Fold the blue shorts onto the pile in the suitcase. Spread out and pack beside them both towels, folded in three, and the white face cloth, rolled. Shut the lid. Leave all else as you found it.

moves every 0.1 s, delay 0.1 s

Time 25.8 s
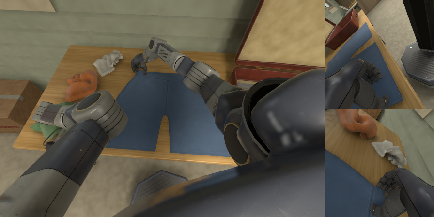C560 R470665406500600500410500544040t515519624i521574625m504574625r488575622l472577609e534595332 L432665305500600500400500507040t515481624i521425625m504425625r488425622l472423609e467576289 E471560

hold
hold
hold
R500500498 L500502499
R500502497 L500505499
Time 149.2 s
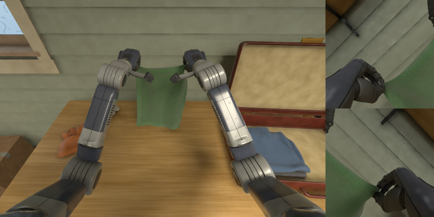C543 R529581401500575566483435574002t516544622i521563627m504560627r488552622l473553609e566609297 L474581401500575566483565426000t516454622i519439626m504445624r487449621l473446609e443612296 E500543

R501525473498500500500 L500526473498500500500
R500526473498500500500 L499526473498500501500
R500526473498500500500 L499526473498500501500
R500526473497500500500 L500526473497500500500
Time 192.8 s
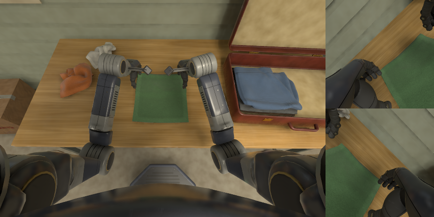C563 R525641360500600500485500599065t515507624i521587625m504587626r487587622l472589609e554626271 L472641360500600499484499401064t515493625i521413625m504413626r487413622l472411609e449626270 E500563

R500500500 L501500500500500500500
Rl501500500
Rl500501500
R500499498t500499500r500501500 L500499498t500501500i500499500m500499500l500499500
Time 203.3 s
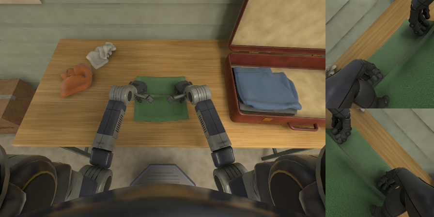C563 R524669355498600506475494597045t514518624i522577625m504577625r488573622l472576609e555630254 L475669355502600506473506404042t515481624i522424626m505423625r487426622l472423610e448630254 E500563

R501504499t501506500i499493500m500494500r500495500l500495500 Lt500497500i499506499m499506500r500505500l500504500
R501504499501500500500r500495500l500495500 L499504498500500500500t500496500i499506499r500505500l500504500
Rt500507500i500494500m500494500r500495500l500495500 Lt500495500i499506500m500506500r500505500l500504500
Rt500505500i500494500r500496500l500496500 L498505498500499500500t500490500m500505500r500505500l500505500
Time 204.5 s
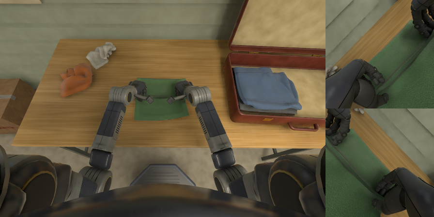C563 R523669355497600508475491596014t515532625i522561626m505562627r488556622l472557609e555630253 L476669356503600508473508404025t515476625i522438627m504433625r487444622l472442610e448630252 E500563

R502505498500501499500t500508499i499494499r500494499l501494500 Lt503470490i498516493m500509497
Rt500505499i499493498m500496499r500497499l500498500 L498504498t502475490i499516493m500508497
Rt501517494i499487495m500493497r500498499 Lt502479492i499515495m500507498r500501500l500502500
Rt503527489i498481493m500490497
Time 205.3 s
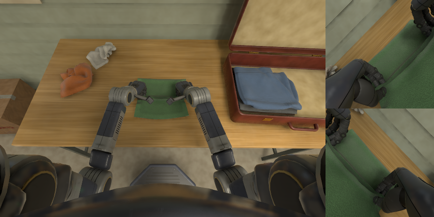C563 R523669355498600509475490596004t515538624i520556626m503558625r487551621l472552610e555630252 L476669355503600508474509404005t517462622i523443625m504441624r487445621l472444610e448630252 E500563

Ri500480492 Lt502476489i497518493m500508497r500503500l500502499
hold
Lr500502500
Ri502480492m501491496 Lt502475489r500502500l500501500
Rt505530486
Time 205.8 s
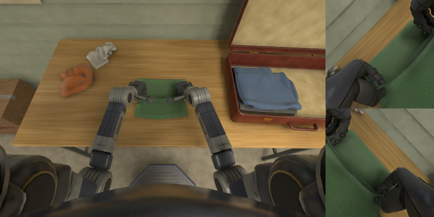C563 R523669355498600509475490596004t514538624i517555626m503557625r487550622l472551610e555630252 L476669356503600509473509404005t516463623i522444626m504442624r487448622l472447609e448630252 E500563

R504503499 L498503498i498518492m501508497
R504500499i503480492 L498501499l500501500
R504497499 L498499499i499519492
R503495499 L498496499t503475489
R502492500 L498493499r500502500
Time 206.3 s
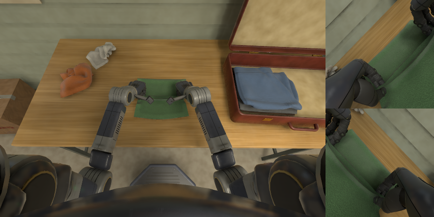C563 R523668355498600509475491596004t514537624i518555626m504557625r487550622l472551610e555630252 L476669355502600508473508404004t516462623i521444626m505443624r487449622l472448609e448630252 E500563

R502490500500500500500 L499490499t501474488m500507497
R501488500 L499488500l500501500
R501488500 L500488500
R501488500 L500489500
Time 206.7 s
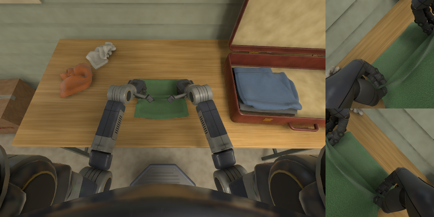C563 R524664354498600508475491596003t514537624i518555626m504557625r487550622l472551610e555630252 L475665355502600508473508404003t518462623i525445626m505444624r487450622l472448609e448630252 E500563

R501488500 L500489499
R501489499 L499490499
R500491499 L499491500m500507497
R500492500 L499492500
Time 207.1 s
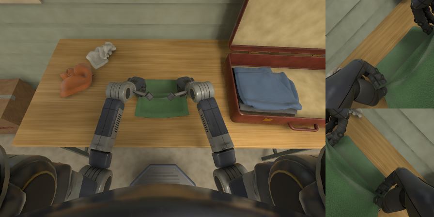C563 R524659354498600508475491596003t514537624i518555626m504557625r487550622l472551610e555630253 L475660354502600508473508404003t518462623i525444626m504444624r487451622l473449609e448630253 E500563

R501493500 L500493500
L500495500
R501498499 L500497499
hold
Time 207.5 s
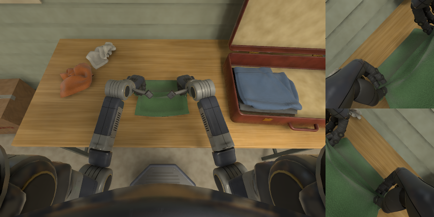C563 R524657354498600508475491596003t514537624i518555626m504557625r487550622l472551610e555630254 L475658355502600508474508404003t518462623i525444626m504444624r487451622l473449609e448630254 E500563

hold
R500496499 L499496499
R500492500 L499493500
R501490500 L500490500
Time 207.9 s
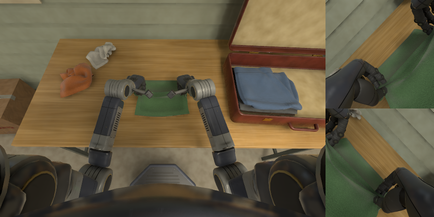C563 R524656354498600508475491596003t514537624i518555626m504557625r487550622l472551610e555630254 L475657354502600508473508404003t518462623i525444626m504445624r487451622l473449609e448630254 E500563

R501489499 L500488499
R501487499 L500487499
R500485499 L499486499
R500485499 L499484499
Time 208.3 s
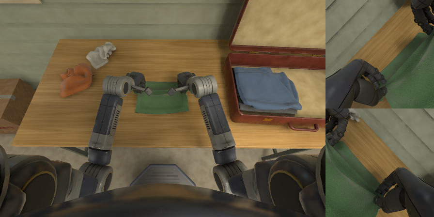C563 R524651354498600508475491596003t514537624i518555626m504557625r487550622l472551610e555629255 L475652354502600508474508404003t518462623i525444626m504445624r487451622l473449609e448629255 E500563

R500484500 L499483500
R501482500 L500483500
R501482499 L500482499
R501482499 L500482499
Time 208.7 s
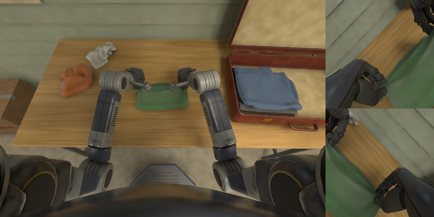C563 R524644354498600508475491596003t514537624i518555626m504557625r487550622l472551610e555629258 L475645355502600508474508404003t518462623i525444626m504445624r487451622l473449609e448629258 E500563

R500482499 L500482499
R500483499 L500482499
R500484499 L499483499
R501484500 L499484499
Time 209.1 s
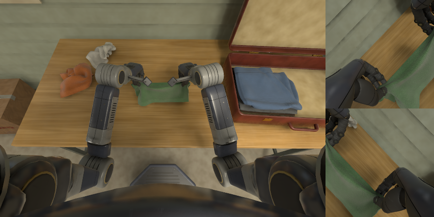C563 R524637354498600508475491596003t514537624i518555626m504557625r487550622l472551610e555628262 L475638355502600508474508404003t518462623i525444626m504445624r487451622l473449609e449628262 E500563

R501485499 L500485499
R500487499 L500487499
R500488499 L500488499
R500490499 L499490499
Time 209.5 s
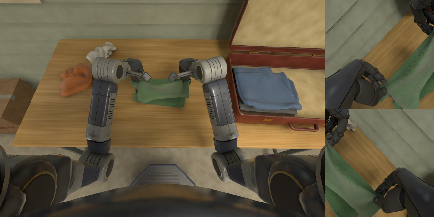C563 R524631354498600508475491596003t514537624i518555626m504557625r487550622l472551610e555627266 L475632354502600508474508404003t518462623i525444626m504445624r487451622l473449609e449628265 E500563

R500491499 L499492499
hold
L500498499
hold
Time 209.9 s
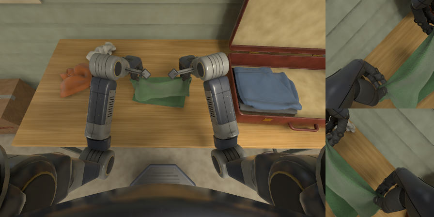C563 R524629354498600508475491596003t514537624i518555626m504557625r487550622l472551610e555627268 L475629354502600508474508404003t518462623i525444626m504445624r487451622l473449609e449627267 E500563

L500499499
hold
hold
hold
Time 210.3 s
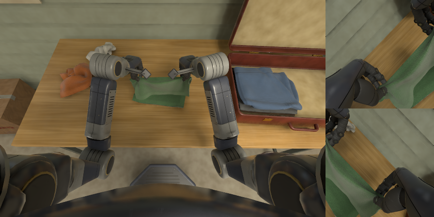C563 R524629354498600508475491596003t514537624i518555626m504557625r487550622l472551610e555627268 L475629354502600508474508404003t518462623i525444626m504445624r487451622l473449609e449627267 E500563

hold
hold
hold
hold
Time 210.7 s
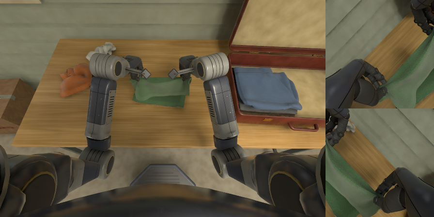C563 R524629354498600508475491596003t514537624i518555626m504557625r487550622l472551610e555627268 L475629355502600508474508404003t518462623i525444626m504445624r487451622l473449609e449627267 E500563

hold
hold
hold
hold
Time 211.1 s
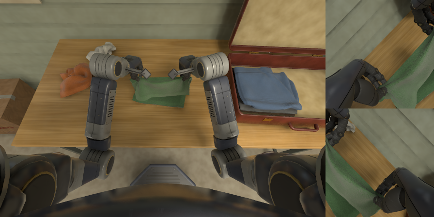C563 R524629354498600508475491596003t514537624i518555626m504557625r487550622l472551610e555627268 L475629354502600508474508404003t518462623i525444626m504445624r487451622l473449609e449627267 E500563

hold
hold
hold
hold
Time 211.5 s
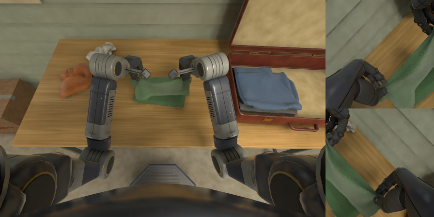C563 R524629354498600508475491596003t514537624i518555626m504557625r487550622l472551610e555627268 L475629354502600508474508404003t518462623i525444626m504445624r487451622l473449609e449627267 E500563

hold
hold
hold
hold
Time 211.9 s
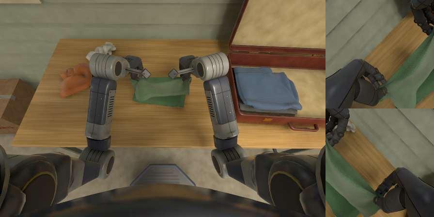C563 R524629354498600508475491596003t514537624i518555626m504557625r487550622l472551610e555627268 L475629354502600508474508404003t518462623i525444626m504445624r487451622l473449609e449627267 E500563

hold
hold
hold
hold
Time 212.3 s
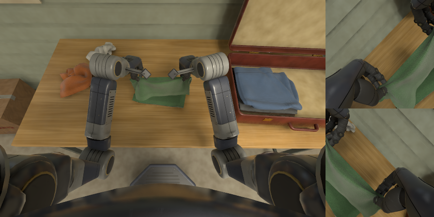C563 R524629354498600508475491596003t514537624i518555626m504557625r487550622l472551610e555627268 L475629354502600508474508404003t518462623i525444626m504445624r487451622l473449609e449627267 E500563

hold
R501496499 L500495499
R501492499 L500490499
R500490499 L500488499
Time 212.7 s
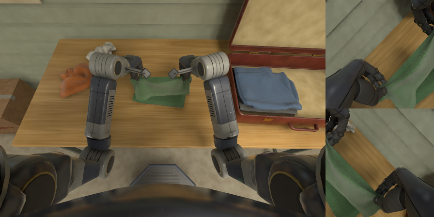C563 R524628354498600508475491596003t514537624i518555626m504557625r487550622l472551610e555627268 L475628355502600508474508404003t518462623i525444626m504445624r487451622l473449609e449627268 E500563

R500489499 L499488499
R500487499 L499487499
R500486499 L500487499
R501486499 L500486499
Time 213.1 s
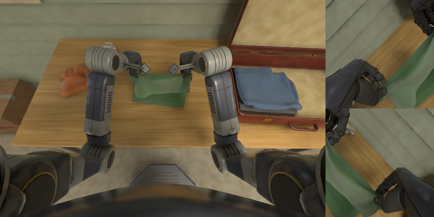C563 R524622354498600508475491596003t514538624i518555626m504557625r487550622l472551610e554625272 L475622355502600508474508404003t518462623i525444626m504445624r487451622l473449609e449626272 E500563

R501486499 L500485498
R500485499 L500484498
R500484499 L500484499
R500483499 L499484499
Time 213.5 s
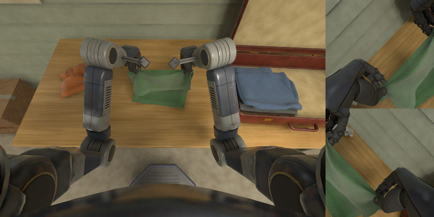C563 R524617354498600508475491596003t514537624i518555626m504557625r487550622l472551610e554624276 L475616354502600508474508404003t518462623i525444626m504445624r487451622l473449609e449624276 E500563

R500483498 L499484499
R499483497500501500500 L498483500500501500500
R497483496500502500500 L496483500500503500500
R494483495500503500500 L494483500500504500500
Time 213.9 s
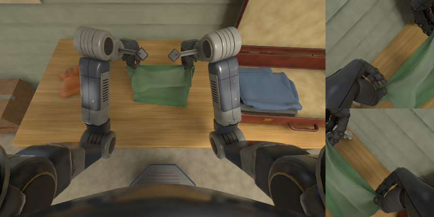C563 R523608354498600509477491597003t514537624i518555626m504557625r487550622l472551610e553621282 L474609355502600508472508404003t518462623i525444626m504445624r487451622l473449609e450621283 E500563

R492483494500504500500 L492482501500504499500
R490482492500505500500 L490482502501505499500
R489483491500506500500t505531486 L489483502501506500500t500474488
R487483490500507499500 L488483503500506500500
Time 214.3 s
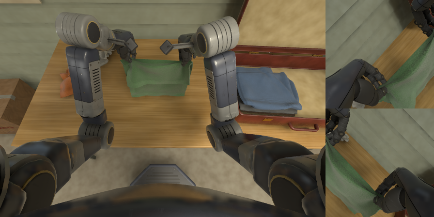C563 R520602351498600509483491598004t514537624i518555626m504557625r487550622l472551610e551618286 L471602356503600508466509406003t519462623i525444626m504445624r487451622l473449609e449618287 E500563

R486484489501507499500 L488483503500507500500i495519492
R485484488501508500500 L487484503501508500500
R483484488501508500500l501499500 L486485503501508499500
R484484491501507500500e462494497 L488488503500507499500t500474488r500501500
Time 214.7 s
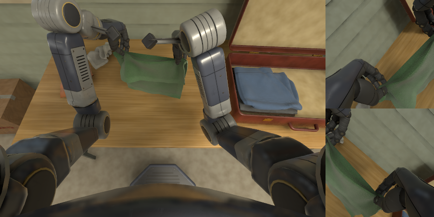C563 R513595347499599510494490599004t513538624i518555626m504557625r487550622l472551610e546614291 L466595357504600508456510411002t519462623i525444626m504445624r487451622l473449609e446613294 E500563

R488490492500506500500e446499481 L491490502500506500500
R489496490499505499500e457499481 L492491501501506500500
R488494490500506499500e467495487 L491491502501506500500i495520492
R484490489500508499500e464491485 L489489504501508500500l500501500
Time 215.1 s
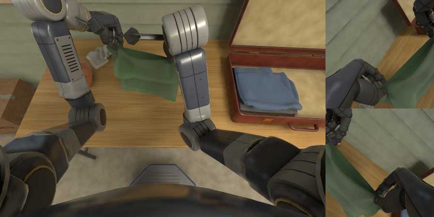C563 R507590343501599511505489599003t513538624i518555626m504557625r487550622l473550610e525612286 L461590359506599509447510416002t519461623i524444627m504445624r487451622l473449609e443609299 E500563

R480488488500509499500e462488482 L487488504501510500500m500507498
R478488487501510499500e466488482 L486488504501510499500t501475488i498522491
R477489486501511500500e470488482 L486489503500510499500i498522491e481487508
R478490486501510500500t506531486e473488482 L486490503500510500500t502474489m501507497r500501500l500501500e476487506
